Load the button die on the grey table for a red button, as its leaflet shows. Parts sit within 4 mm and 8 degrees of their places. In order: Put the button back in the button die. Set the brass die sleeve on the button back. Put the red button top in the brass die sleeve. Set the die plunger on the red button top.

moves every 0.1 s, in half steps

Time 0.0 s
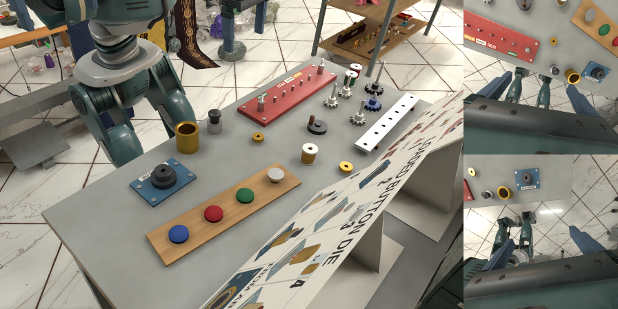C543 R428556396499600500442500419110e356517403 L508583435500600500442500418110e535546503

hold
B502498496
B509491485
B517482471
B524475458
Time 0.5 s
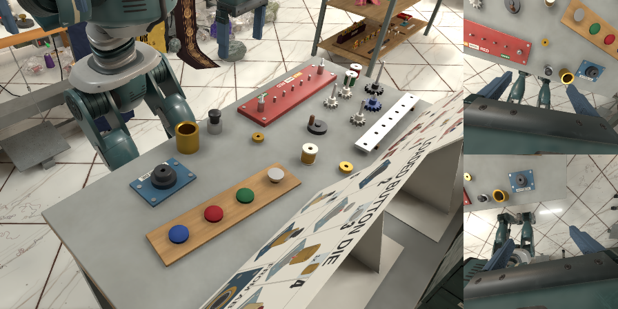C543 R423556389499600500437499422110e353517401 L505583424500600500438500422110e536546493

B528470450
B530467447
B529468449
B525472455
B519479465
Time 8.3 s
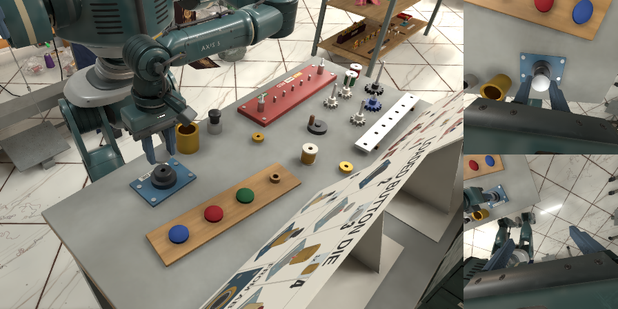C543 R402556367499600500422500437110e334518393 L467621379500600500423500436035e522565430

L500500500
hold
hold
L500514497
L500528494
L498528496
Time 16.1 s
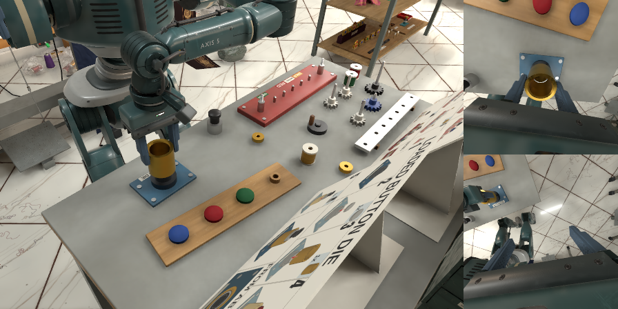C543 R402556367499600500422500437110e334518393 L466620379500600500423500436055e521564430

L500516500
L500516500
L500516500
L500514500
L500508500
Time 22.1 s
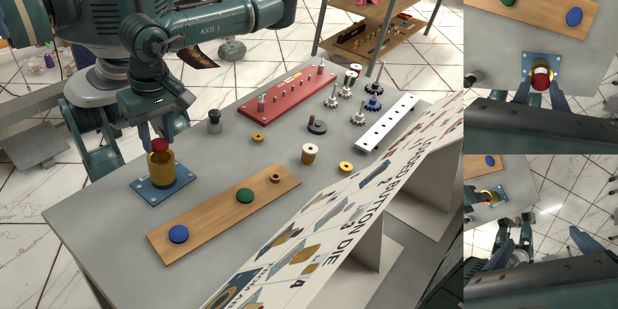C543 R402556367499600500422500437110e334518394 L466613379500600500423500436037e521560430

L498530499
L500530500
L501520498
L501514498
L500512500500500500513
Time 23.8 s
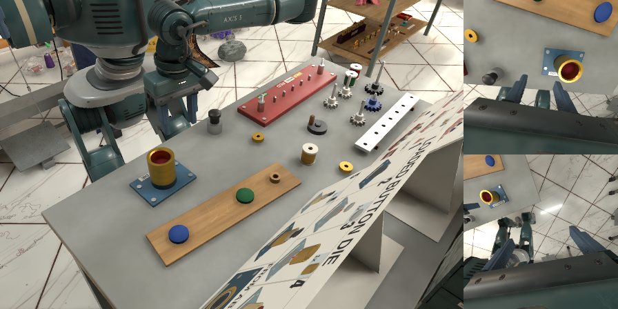C543 R402556367499600500423500437110e334517393 L476612396500600499423499436053e535561442

L548502588e559498573
L548504588e552502578
L548504585
L545512583
L540514571
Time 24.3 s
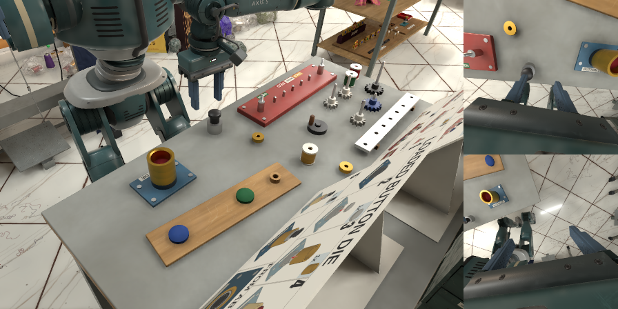C543 R402556367499600500422500437110e335518394 L489613419500600499423499436053e549561463

L525524548
L513526522
L505518507
hold
hold
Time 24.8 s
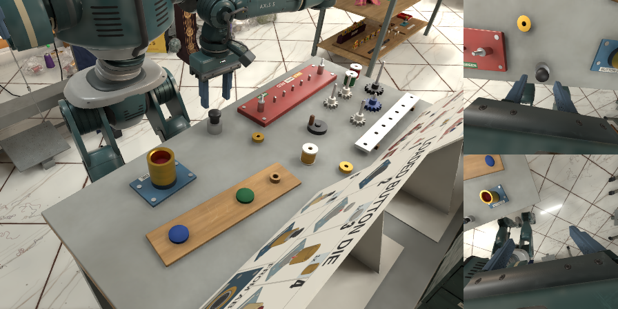C543 R402556367499600500422500437110e335518394 L492618426500600500423500436053e552564471

hold
Re495490496 L498514496
L497528495
L497540497
L498544499
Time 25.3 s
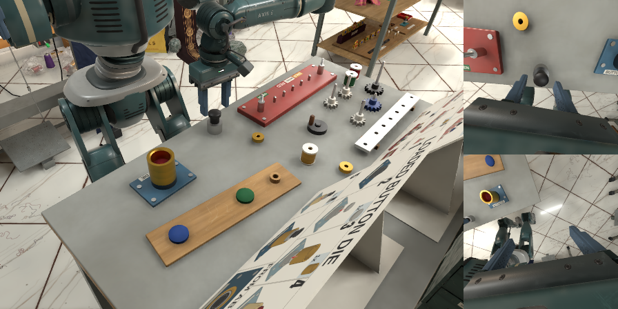C543 R402556367499600500423500437110e334517393 L492625425500600500423500436053e552566470

L498534499
L498524499
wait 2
L500500500
hold
L500500500500500500471
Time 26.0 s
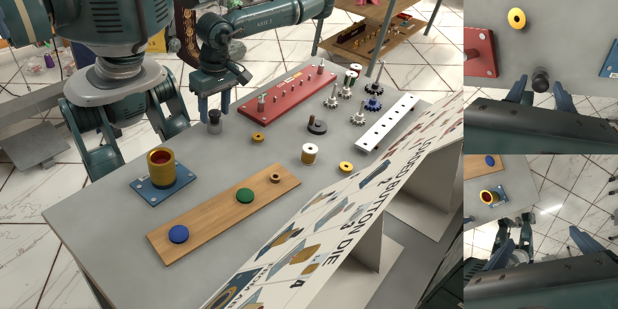C543 R402556367499600500422500437110e334517393 L492629425500600500423500436053e552569469

L500502500
hold
L500502500
hold
hold
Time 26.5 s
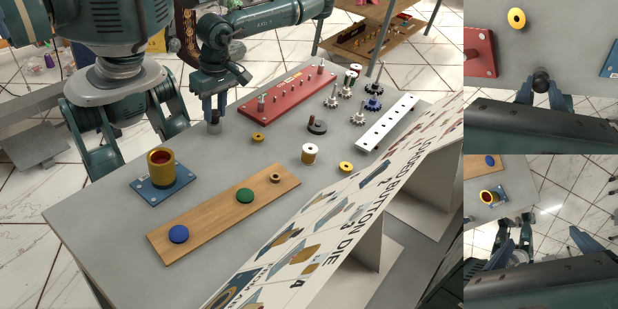C543 R402556367499600500422500437110e334517393 L492629425500600500423500436031e552570469

L500480500500500500492
L500456500
L500428497
L496408492
L487404476
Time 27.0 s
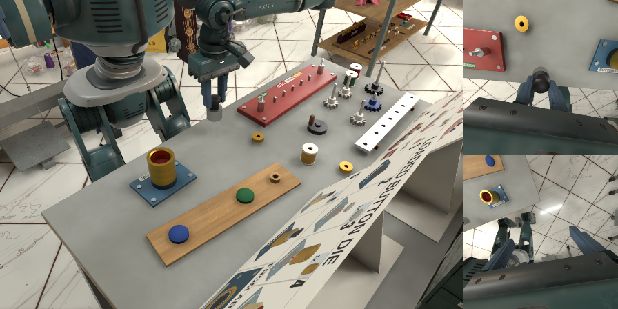C543 R402556367499600500422500437110e334517393 L491616424500600500423500436031e552563469

L475412458
L463434435e463456429
L455456420e452464420
L450480410
L448494406
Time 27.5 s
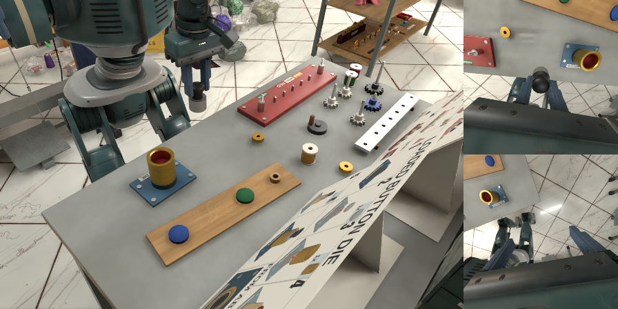C543 R402556367499600500422499437110e334517393 L483601409500600500423500436031e542553451

L448500406
L449500409
L452504412
L457508421
L468512442498500499500
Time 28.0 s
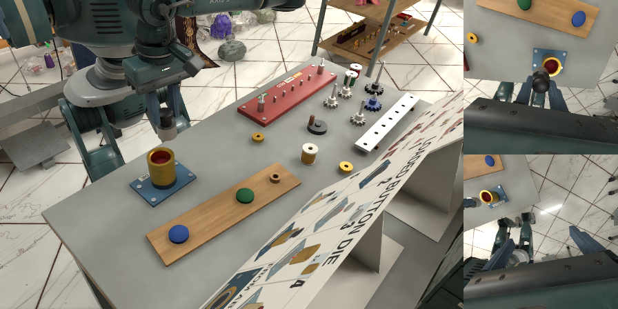C543 R402556367499600500422499437110e334517393 L469601383500600501423500436031e524553433

L483514465
L494512485
hold
hold
L500498500
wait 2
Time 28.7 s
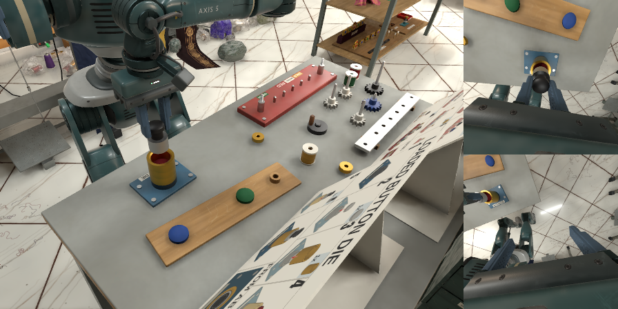C543 R402556367499600500422500437110e334517393 L466604379501600500423500436031e520554430

L500514500
L500530500
L500530500
L500522500e502504501
L500518500
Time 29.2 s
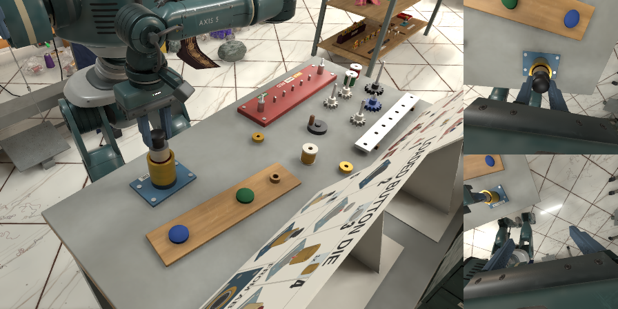C543 R402556367499600500422500437110e334518393 L466610379501600500423500436031e521557430

L500518500
L500516500
L500514500
L500510500
hold
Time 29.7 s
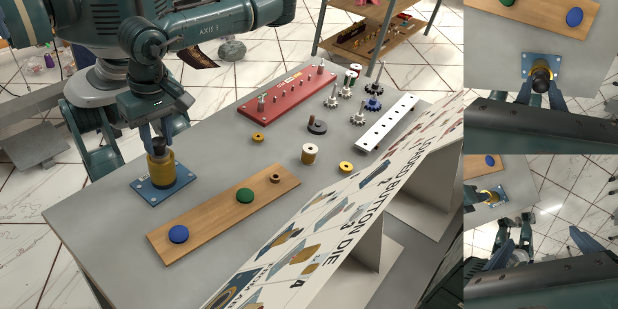C543 R402556367499600500422500437110e334518394 L466614378501600500423500436031e521559430

hold
hold
hold
L500500500500500500513
hold
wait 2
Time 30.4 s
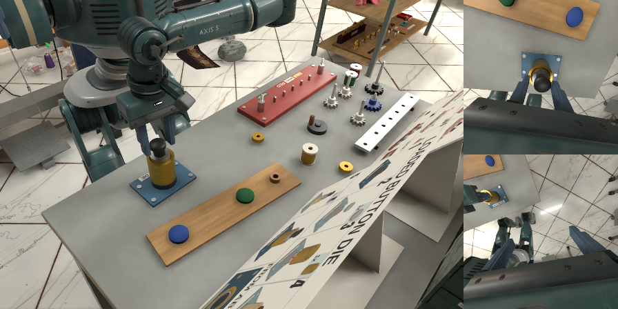C543 R402556367499600500422500437110e334518394 L466614378501600500423500436044e521559430

L500492500500500500512
L500474500
L500450503
L501430508
L505424525
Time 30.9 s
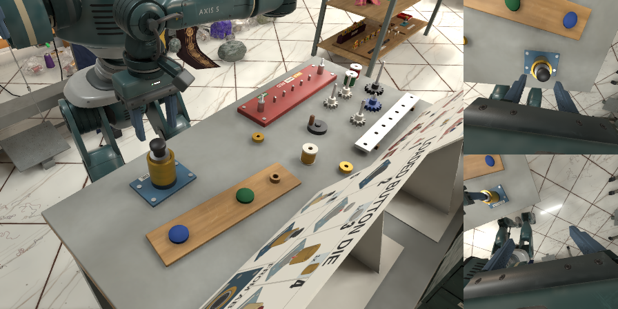C543 R402556367499600500422500437110e334518394 L466602380501600500423500436056e521554430

L507428548
L510444566
L510462572e537474534
L509478563
L507488548
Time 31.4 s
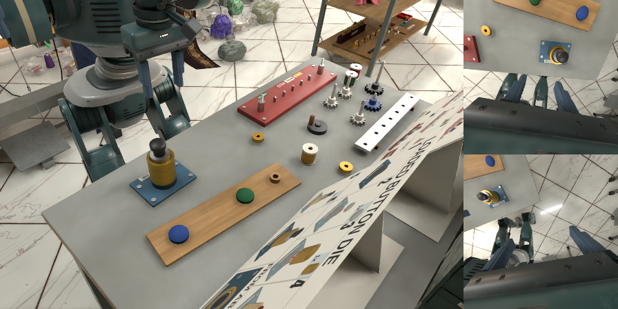C543 R402556367499600500422500437110e334517393 L469591396500600499423500436056e529547438

L504496529
hold
hold
hold
hold
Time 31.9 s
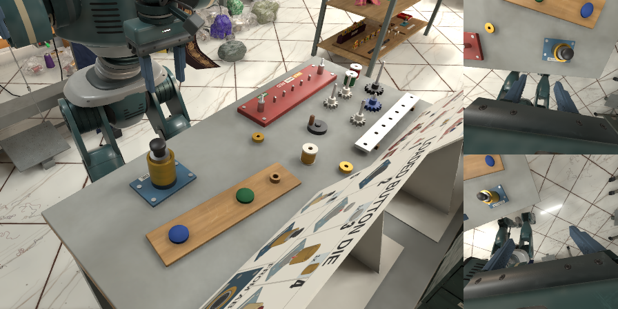C543 R402556367499600500422500437110e334517393 L469590398500600500423500436056e530547439

hold
hold
hold
hold
hold
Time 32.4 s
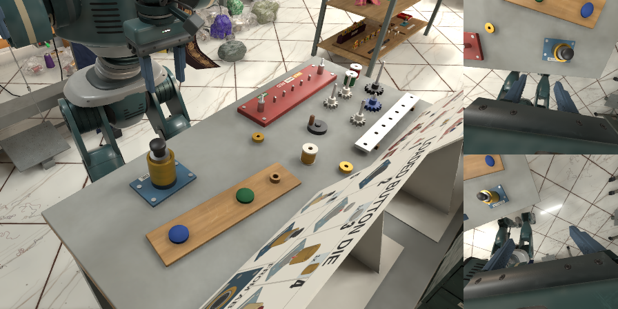C543 R402556367499600500422500437110e334517393 L469590398500600500423500436056e530547439

done
